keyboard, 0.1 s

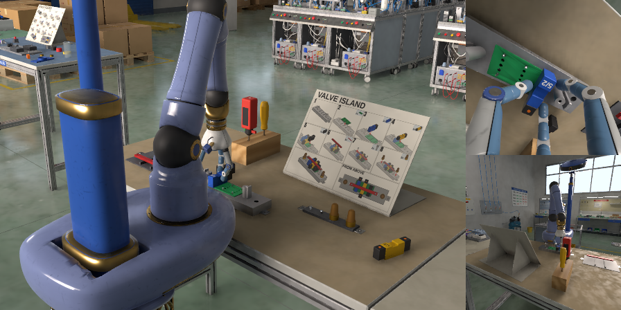R -48 656 1547, 0 100 0, -71 0 70, 46, tips 0 -29 147, 27 16 147, -28 16 147. Base. Camera 716, 0 36 93, 100 0 0

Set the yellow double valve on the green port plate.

> r8 s1 z16
